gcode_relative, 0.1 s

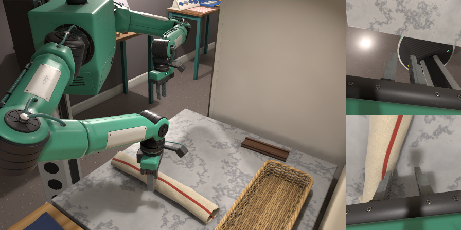R 341 -382 69, 0 1 -100, -14 -99 -1, 43. L 346 75 139, 2 1 -100, -58 -82 -2, 22. Camera 399 -1082 726, 0 86 -51, 100 2 3

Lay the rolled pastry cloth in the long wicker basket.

T1 G91 G1 X4.5 Y6.1 Z2.6 A0.1 B0.1 C-3.8 S42.6
